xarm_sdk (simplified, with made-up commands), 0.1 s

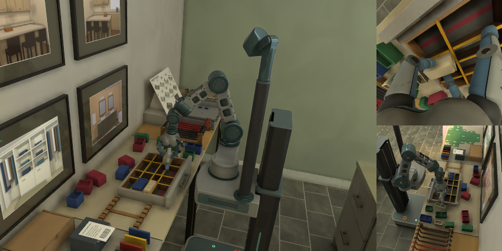R 393 -124 863, 12 -13 -98, 95 29 8, 32, tips 0 -24 158, 115 0 145, 0 27 158, -115 0 145. Base. Camera -83 1344 1749, 22 -88 -41, -96 -28 7
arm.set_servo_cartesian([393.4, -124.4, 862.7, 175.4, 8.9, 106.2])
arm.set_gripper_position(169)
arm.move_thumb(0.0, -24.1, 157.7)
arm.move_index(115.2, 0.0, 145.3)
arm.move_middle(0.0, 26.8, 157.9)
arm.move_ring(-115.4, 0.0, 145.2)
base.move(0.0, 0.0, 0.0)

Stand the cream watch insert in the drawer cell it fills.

arm.set_servo_cartesian([392.5, -124.6, 848.6, 174.9, 9.0, 106.1])
arm.set_gripper_position(90)
arm.move_thumb(0.0, -20.3, 156.1)
arm.move_index(115.1, 0.0, 145.4)
arm.move_middle(0.0, 20.9, 156.0)
arm.move_ring(-115.3, 0.0, 145.2)
